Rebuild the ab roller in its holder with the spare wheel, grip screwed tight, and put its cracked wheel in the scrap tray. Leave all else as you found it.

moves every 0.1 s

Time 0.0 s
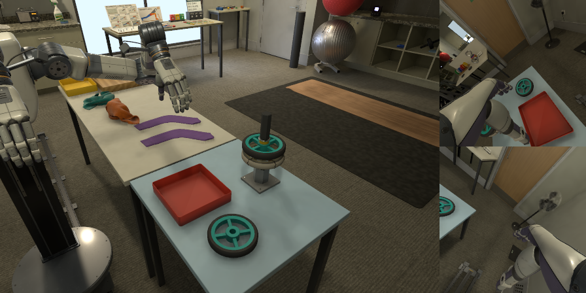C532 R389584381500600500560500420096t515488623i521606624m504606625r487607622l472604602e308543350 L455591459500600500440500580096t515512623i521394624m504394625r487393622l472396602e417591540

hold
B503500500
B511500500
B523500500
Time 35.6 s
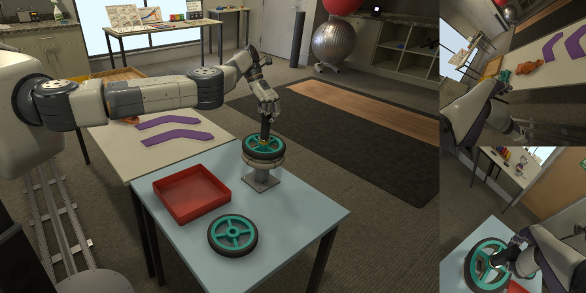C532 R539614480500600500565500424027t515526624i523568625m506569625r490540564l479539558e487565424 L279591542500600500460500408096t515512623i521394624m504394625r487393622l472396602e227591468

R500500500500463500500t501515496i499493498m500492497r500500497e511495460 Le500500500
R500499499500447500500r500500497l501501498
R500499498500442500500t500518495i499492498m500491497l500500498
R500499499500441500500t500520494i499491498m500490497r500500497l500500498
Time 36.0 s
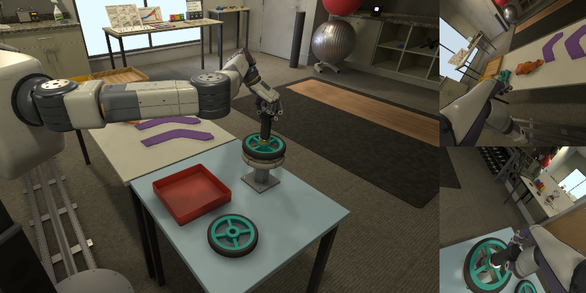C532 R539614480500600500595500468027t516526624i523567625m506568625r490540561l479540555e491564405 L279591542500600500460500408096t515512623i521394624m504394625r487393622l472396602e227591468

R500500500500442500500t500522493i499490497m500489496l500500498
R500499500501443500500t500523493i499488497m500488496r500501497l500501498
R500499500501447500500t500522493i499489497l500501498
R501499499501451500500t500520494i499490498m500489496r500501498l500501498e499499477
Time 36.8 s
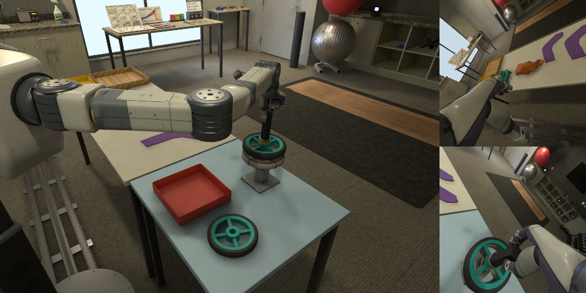C532 R539614480500600499536500593026t516526624i524566625m506568625r490542556l478542551e491566386 L279591542500600500460500408096t515512623i521394624m504394625r487393622l472396602e227590468

R501500501501457500500t499513497i499495499m500493498
R501500501500458500500t499513497
R501500501500459500500t499512497m500494498e500500546
R501500501500461501500t499509498i499496499m500495498 Le501503502
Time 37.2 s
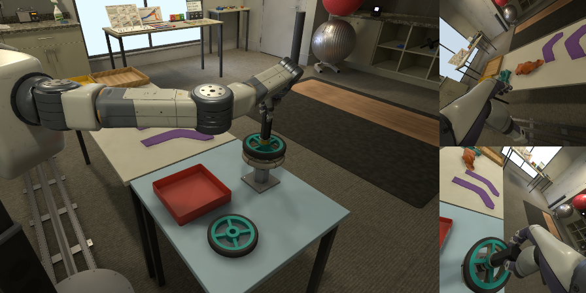C532 R539614480501600500476500597027t516526624i524567625m506568625r490543556l478542551e492568399 L279591542500600500460500408096t515512623i521394624m504394625r487393622l472396602e227590468

R500500501500474501500t499503499i500499499m500498499
Rt500499500i500501500m500501500
Rt500497500i500503500m500503500
Rt499496500i500505500m500505500
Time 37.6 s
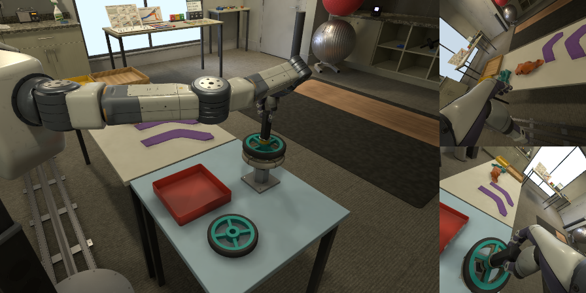C532 R539614480500600500455500589030t516524624i524568625m506570625r490543556l478542551e491568410 L279591542500600500460500408096t515512623i521394624m504394625r487393622l472396602e228591468

Rt499493500i500508500m500507500r500499502l500500502
Rt499495500i500506500m500504500r500498506l501498505
Rr500498504l500498503
R500501500500503500500r500498506l501498505
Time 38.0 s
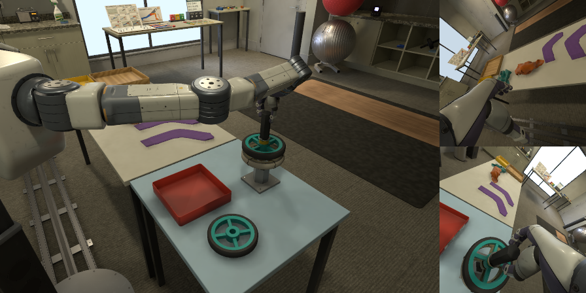C532 R539614480500600500455500589043t515518624i524576625m506575625r490541560l478540555e491568410 L279591542500600500460500408096t515512623i521394624m504394625r487393622l472396602e228591468

R500501500500511499500r500499505l500500503e504497479
R501501499500522499500
R500500499500535500500l500500502
R500500499500544500500r500500501
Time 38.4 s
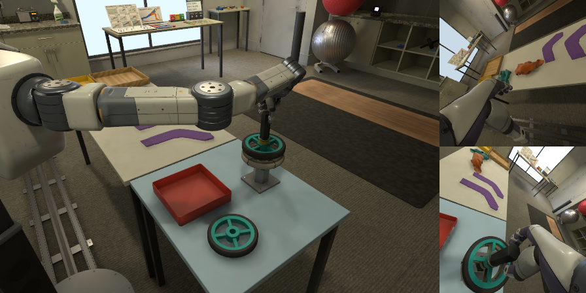C532 R540614480500600499483501599043t515518624i524576625m506575625r490540565l478540558e492567398 L279591542500600500460500408096t515512623i521394624m504394625r487393622l472396602e228591468

R499499500501545500500
R499499501501544500500
R499500501501543500500
R499500501501543500500
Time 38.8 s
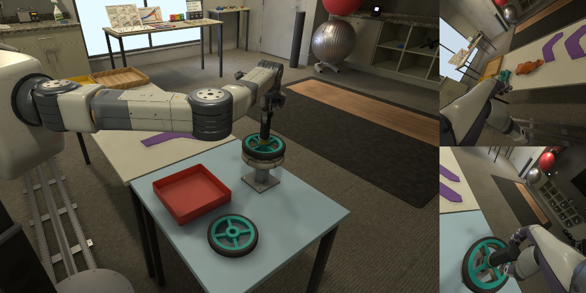C532 R539614480500600499544501590043t515518624i524576625m506575625r490540566l478539559e491566386 L279591542500600500460500408096t515512623i521394624m504394625r487393622l472396602e228591468

R500500501501544500500
R500500500500547500500e501495512 Le500501500
R500500501500551500500
R501499501500554500500
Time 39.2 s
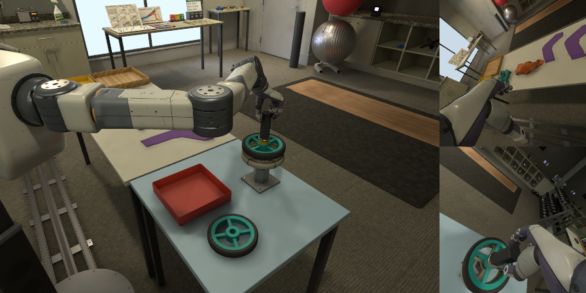C532 R539614480500600500590500544043t515518624i524576625m506575625r490540566l478539559e492564389 L279591542500600500460500408096t515512623i521394624m504394625r487393622l472396602e228591468

R501500501500555500500
R501500500499556500500e497496549
R500501500499556500500t500504500i500497500m500497500
R500500500499557500500t500505500i500496500m500495500
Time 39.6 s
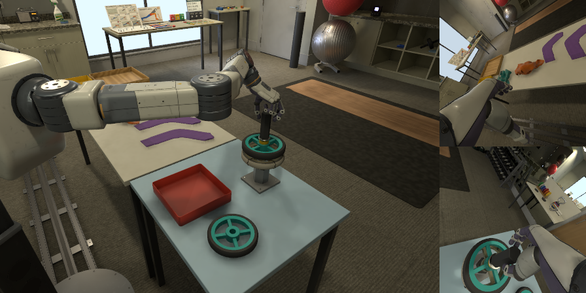C532 R540614480500600501598500478043t515518624i524576625m506575625r490540566l478539559e491563407 L279591542500600500460500408096t515512623i521394624m504394625r487393622l472396602e228591468

R499501500499555501500t500505500
R499501500499539501500t500501500i500496500m500495500
Rt500498500i500496500m500496500
Rm500499500
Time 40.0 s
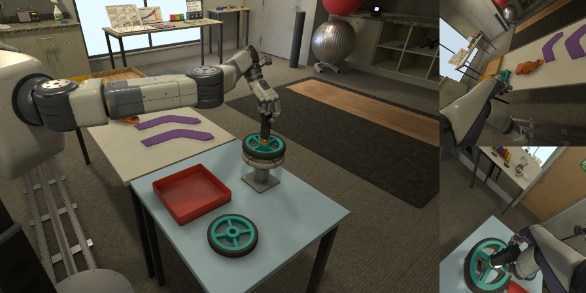C532 R540614480501600500565500424034t515521624i524570625m506569625r490540566l478539559e487565424 L279591542500600500460500408096t515512623i521394624m504394625r487393622l472396602e228591468

R499500499500498500500t500504499i499500500m500499499
R500500500500481500500t501518497i499495499m500493498r500500498l501500499
R500500500500459500500t502523495i499492498m500490497r500500497l501500497e513496457
R500500499500446500500t501521495i499491498m500489497
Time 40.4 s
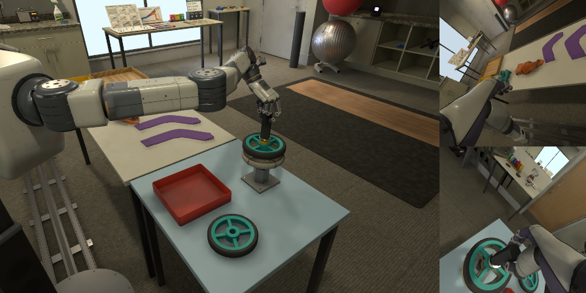C532 R540614480501600500578499437029t515525624i523568625m506568625r490540565l479539558e490564416 L279591542500600500460500408096t515512623i521394624m504394625r487393622l472396602e228591468

R500500498500442501500t501520494i499490497m500488496r500500497l501500498
R500500499500442501500t501521493i499489497m500488495r500500497l500500498
R500500501500442500500t501524492i499487497m500486495l500500498
R500500501501445500500t501525492r500500497l500500498
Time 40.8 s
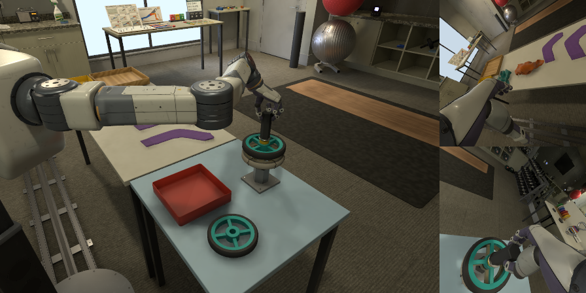C532 R539614480500600499597500523027t516525624i524567625m506567625r491540561l479540555e492565394 L279591542500600500460500408096t515512623i521394624m504394625r487393622l472396602e228591468

R500500500501448500500t501526492m499486495l500501498
R501500499501452500500t500523493i498489497m499487495r500501497l500501498
R501500500500456500500t500520495i499491498m500490497l500501498
R501500501500458501500t500516496i499493498m500492497r499501498e500498500 Le499500500
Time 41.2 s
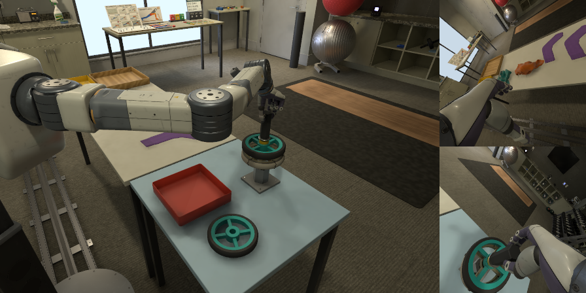C532 R539614480501600500560500580027t516525624i524567625m506566625r491541557l479541552e491566385 L279591542500600500460500408096t515512623i521394624m504394625r487393622l472396602e228591468

R501500501500458501500t499514497i499494499m500493498r499501499l500501499
R501500500500457500500t499512497i499495499m500494498l500501499
R500500500500457500500t499510498i499496499m500495498r500502499
R500500500500458500500
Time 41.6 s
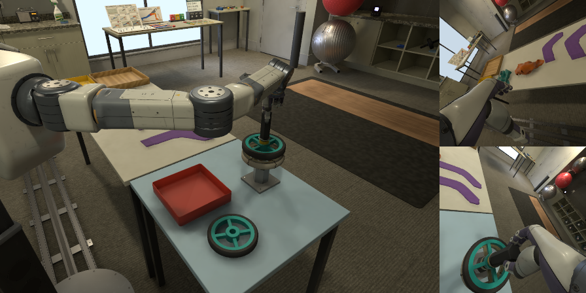C532 R539614480500600499504501600028t516524624i523567625m506567625r490542556l478542551e492566391 L279591542500600500460500408096t515512623i521394624m504394625r487393622l472396602e228591468

R500500501500459500500t498509498
R500500501500461500500t499507498i500497499m500496499
R499500500500475500500t500502500i500499500m500499500
Rt500499500i500501500m500501500
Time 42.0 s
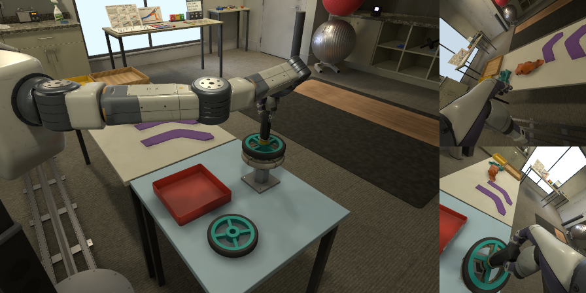C532 R539614480500600500456500590029t516524624i523568625m506567625r490543556l478542551e491568409 L279591542500600500460500408096t515512623i521394624m504394625r487393622l472396602e228591468

Rt500497500i500503500m500504500
R501501499500502499500t500496500i500505500m500506500
R501501500500516499500t500495500i500507500m500509500r500500503l500498504
R501501500500531500500i500505500m501506500r500499504l500499503
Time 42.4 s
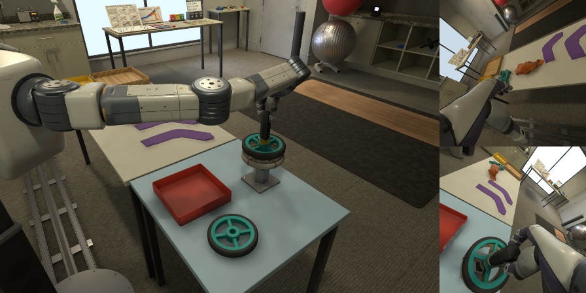C532 R539614480501600500458500591037t516520624i523572625m506572625r490543556l478542551e491568406 L279591542500600500460500408096t515512623i521394624m504394625r487393622l472396602e228591468

R500499499500540500500r500498507l501498506
R499499499501542500500l500500503
R499499500501543500500t499500500m500499500r500500503l500500503
R499500501501543500500r500500502l500500502
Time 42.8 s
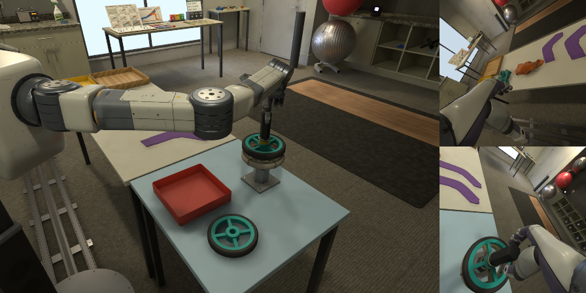C532 R540614480500600499519501598044t515517624i523576625m507576625r490541563l478540557e492567389 L279591542500600500460500408096t515512623i521394624m504394625r487393622l472396602e228591468

R499500501501543500500r500500502
R500500501501544500500
R501500500500545500500r500499501l501500501
R500500500500547500500r500499501
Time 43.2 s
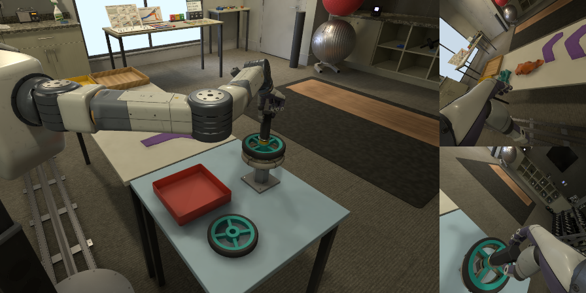C532 R539614480500600500572500569043t515518624i523576625m506575625r490541565l478540559e491566386 L279591542500600500460500408096t515512623i521394624m504394625r487393622l472396602e228591468

R500500501500550500500e502496524 Le500501500
R500500501500552500500l500499501
R501499501500553500500
R501501500499554500500t500505500i500496500m500495500
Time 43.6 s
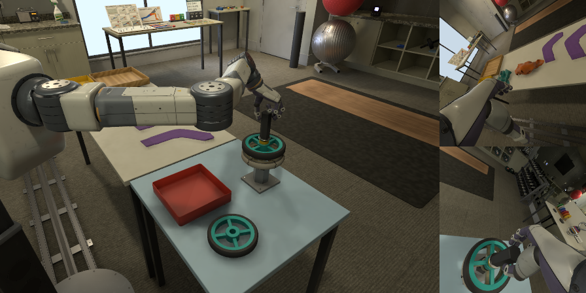C532 R539614480500600501599500513043t515518624i523576625m506575625r490540566l479539560e492565398 L279591542500600500460500408096t515512623i521394624m504394625r487393622l472396602e228591468

R501501500499554500500e495500553
R500500500499547500500t500505500i500496500m500495500
R499500500499528500500t500499500i500496500m500495500
Ri500496500
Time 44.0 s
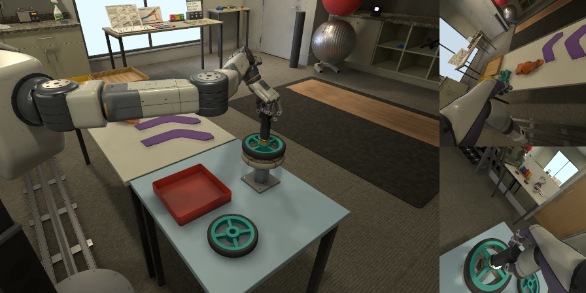C532 R540614480501600500585499448034t515522625i523571625m506570625r490540566l479539560e490566415 L279591542500600500460500408096t515512623i521394624m504394625r487393622l472396602e228591468

Rt500502500i501500500m500499500
R500500499500493501500t502519496i499494499m500493498r500500498l500501498
R500500500500475501500t503533489i498487496m499486494r500500497l501500497
R500500500500457500500t503535487i498484495m499483493r500500497l501500497e508498457
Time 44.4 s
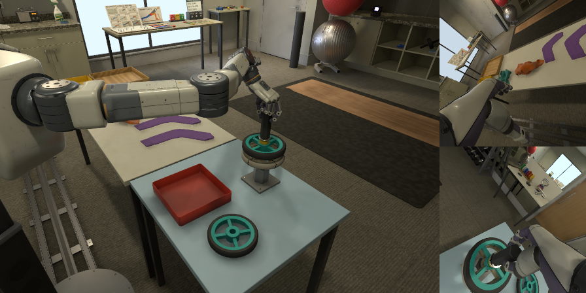C532 R539614480500600500590500457027t516526624i523568625m506568625r490540564l479539558e490566412 L279591542500600500460500408096t515512623i521394624m504394625r487393622l472396602e228591468

R500499499500448500500t502530489r500500497l501501497
R500499498500447500500t501526492i499488497m500485494r500500497l501501497
R500500499500447500500t500522493i499490497m500488495r500500497
R500500500500447500500t499519494i499492498m500490496r500500497l500500498
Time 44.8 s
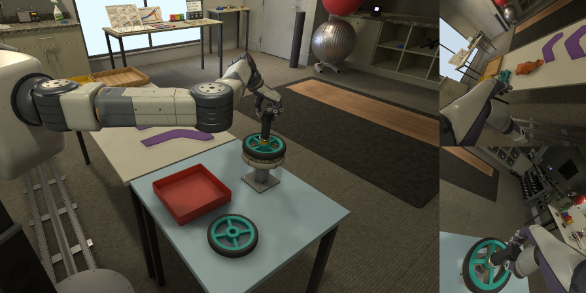C532 R539614480500600499596500529026t516526624i524567625m506567625r490540560l479540555e492566393 L279591542500600500460500408096t515512623i521394624m504394625r487393622l472396602e228591468

R500500500501450501500t499514497i499495499m500492498l500500498
R501499500501453501500t498511497i499496499m500494498r500501497l500500498
R501500499501455500500t498510497i499497499l500501498
R501500500501457500500t498509498e501500500
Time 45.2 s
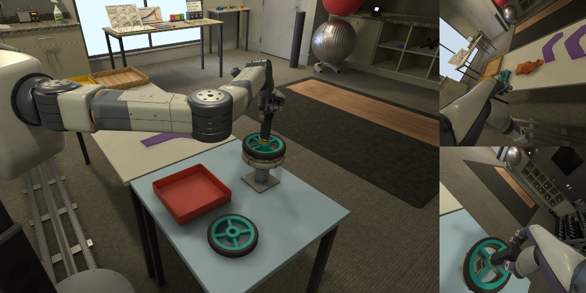C532 R539614480500600499556501583027t516525624i524567625m506568625r491541557l479540552e491567385 L279591542500600500460500408096t515512623i521394624m504394625r487393622l472396602e228591468

R501500500500457500500t498511498m500493498r499501499
R501499500500456500500t499516496i499494499m500491497r499502499l500501499
R501500500501456500500t499518495m500490496
R501500501501457501500i499493498
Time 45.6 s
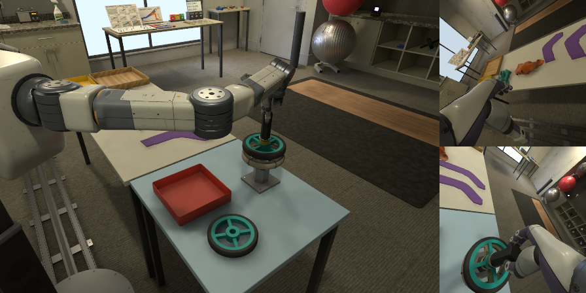C532 R539614480501600500499500600027t515525624i524567625m506567625r490542556l478542551e492568392 L279591542500600500460500408096t515512623i521394624m504394625r487393622l472396602e228591468

R501500501500458501500t499516496i499494499m500490497r500501500
R499499501500468500500t500520494i499492498m500488495
R498498501500486500500t501522493i499491498m500487495
R499497499500499500500t501521494i499492498
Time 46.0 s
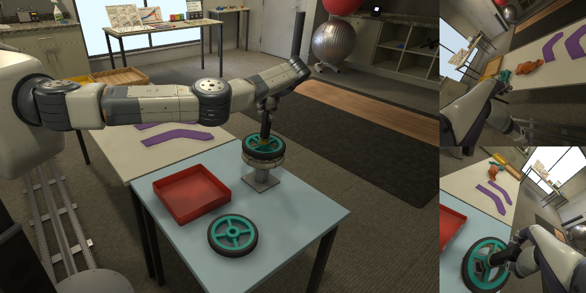C532 R539614480500600500457500591026t514526624i524566625m506568625r490543556l478542551e491568408 L279591542500600500460500408096t515512623i521394624m504394625r487393622l472396602e228591468

hold
hold
Rt501519494
hold
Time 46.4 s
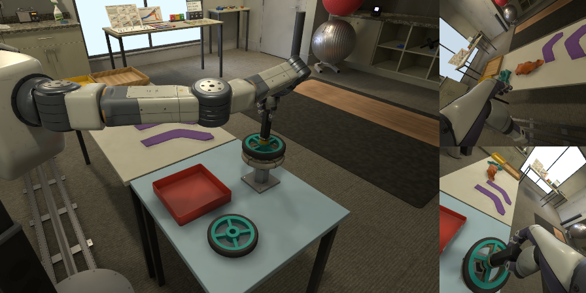C532 R539613480500600500459500591026t514526624i524566625m506568625r490543556l478542551e491568407 L279591542500600500460500408096t515512623i521394624m504394625r487393622l472396602e228591468

R500499501t501518495i499493498m500488496
R500491500
R501483498500501500500
R503483487500505500500e502490483 Le500500500
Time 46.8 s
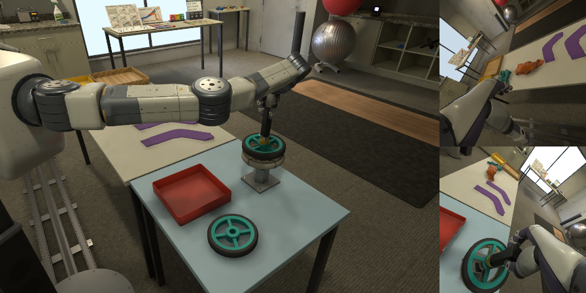C532 R540610480500600500460500591026t514526624i524565624m507568626r490543556l478542551e491567407 L279591542500600500460500408096t515512623i521394624m504394625r487393622l472396602e228591468

R507488474500509500500
R511495459500513500500i499495499
R514500451500516500500
R514507449500518500500
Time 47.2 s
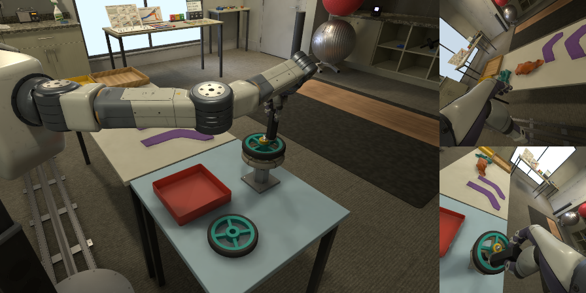C532 R544607465500600500476500597026t514526624i524565625m507568626r490543556l478542551e492566390 L279591542500600500460500408096t515512623i521394624m504394625r487393622l472396602e228591468

R513513453500518500500t501517496
R511526461500515500500
R508538472500512500500
R506548480500509500500t501516496i499496499m499489496
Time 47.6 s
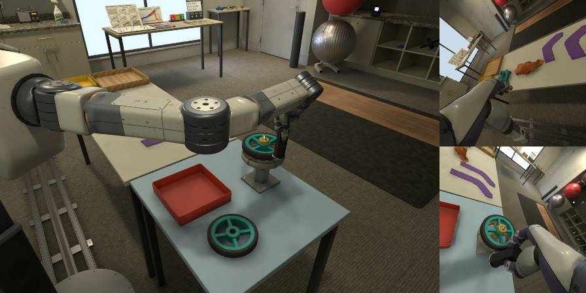C532 R548617449500600500498500600026t514526624i524565625m507568626r490543556l478542551e489567374 L279591542500600500460500408096t515512623i521394624m504394625r487393622l472396602e228591468

R505550484500508500500t501515496i499497499
R504551485500507500500t501514496
R504551485500508500500t501514497
R504552486500507500500
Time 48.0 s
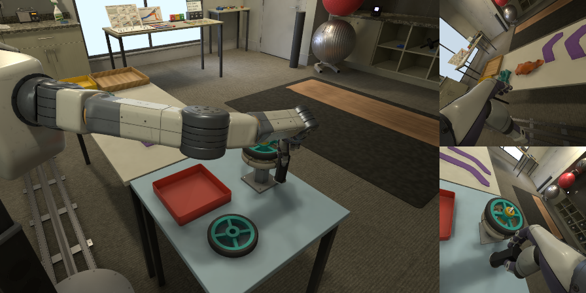C532 R550638442500600500509500600026t515526624i524566625m506568626r490543556l478542551e488569371 L279591542500600500460500408096t515512623i521394624m504394625r487393622l472396602e228591468

R503552489500506500500t501516496i499495499
R502549493i499496499
R501547497
R501536499500501499500t501515496e502513515
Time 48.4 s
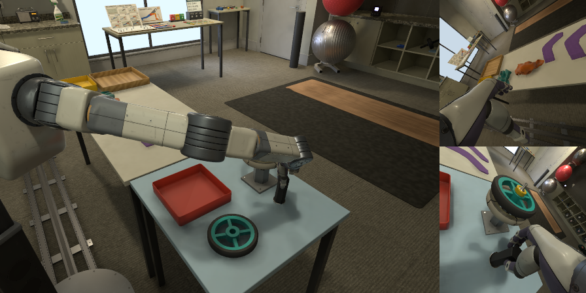C532 R551659439500600500514500599026t515526624i524565625m506568626r490543556l478542551e489575376 L279591542500600500460500408096t515512623i521394624m504394625r487393622l472396602e228591468

R500524500
R500514500
R499510500
R500505500
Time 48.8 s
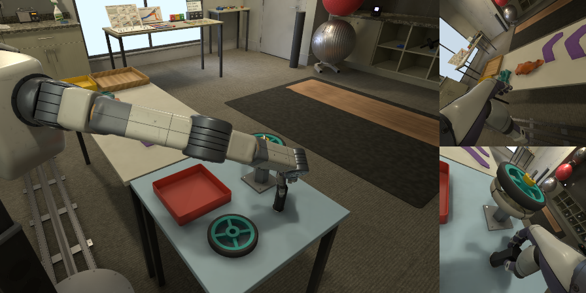C532 R551667439500600500515500599026t515526624i524566625m506568626r490543556l478542551e490578380 L279591542500600500460500408096t515512623i521394624m504394625r487393622l472396602e228591468

hold
hold
Rt500511497i499497499m500491496
R500500500500499500500t500504499i500499500m500497499
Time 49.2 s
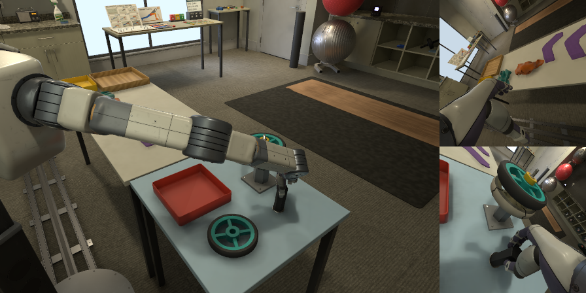C532 R551667439500600500515500599026t515525624i523566625m506567625r490543556l478542551e490578380 L279591542500600500460500408096t515512623i521394624m504394625r487393622l472396602e228591468

Rt500499500i500501500m500501500e499503499
R500500500500500500500t500498500i500503500m500503500
Rt500496500i500505500m500505500
R500498500t500488500i500514500m500512500r500500503l500499501
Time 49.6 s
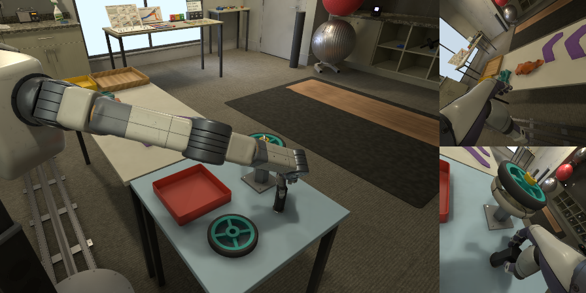C532 R551667439500600500515500599035t515522624i524570625m506572625r490543556l478542551e489579379 L279591542500600500460500408096t515512623i521394624m504394625r487393622l472396602e228591468

R500487500t500490500i500511501m500510500r500499504l501498505
R500474500t500494500m500506500r500496505l500499504
R500460499r500498505l500499503
R500450501t500497500i500504500m500503500r500501504l501498503
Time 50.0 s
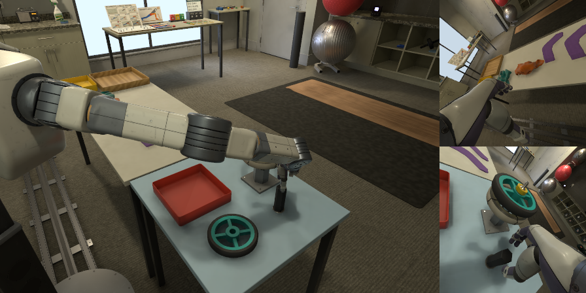C532 R551655439501600500515500599052t515513624i524580626m506580626r490540562l478540555e489574375 L279591542500600500460500408096t515512623i521394624m504394625r487393622l472396602e228591468

R499446504r500501503l501498503
R497446510r500500502
R494452520l500500501
R491458531r500499501l500501501
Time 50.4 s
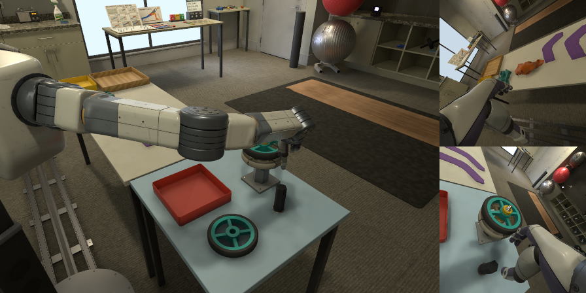C532 R549634445501600500515500599057t515511624i524583626m506583626r490541565l479538558e488568369 L279591542500600500460500408096t515512623i521394624m504394625r487393622l472396602e228591468

R489466540
R488472545r500500501l500501501
R486481549
R485489551
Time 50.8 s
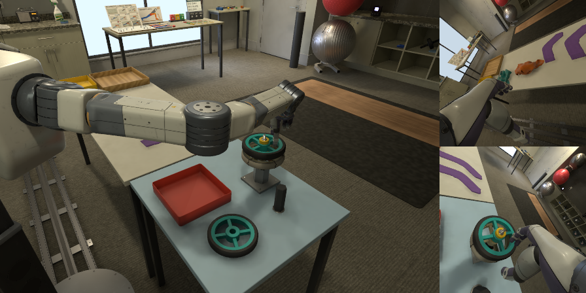C532 R544624463500600500515500599058t515511624i524583626m506583626r490540566l479539559e490569376 L279591542500600500460500408096t515512623i521394624m504394625r487393622l472396602e228591468

R485497551
R487502546500499501500
R491508531
R496512515500500500500
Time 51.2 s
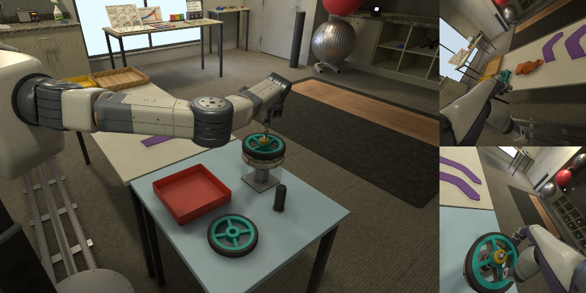C532 R539625479500600499514501599058t515511624i524583626m506583626r490540566l479539559e491572389 L279591542500600500460500408096t515512623i521394624m504394625r487393622l472396602e228591468

R499510503
R500504500
R500501500
hold
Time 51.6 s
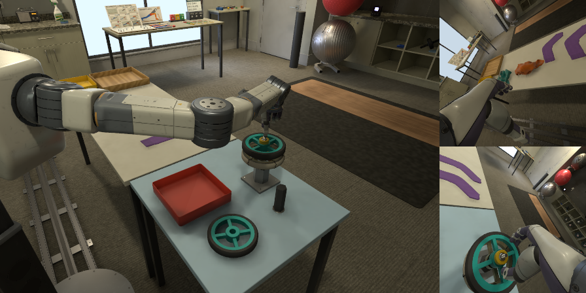C532 R539627480500600500514500599058t515511624i524583626m506583626r490540566l479539559e491573390 L279591542500600500460500408096t515512623i521394624m504394625r487393622l472396602e228591468

hold
hold
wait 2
R500509499
R500518499500499500500
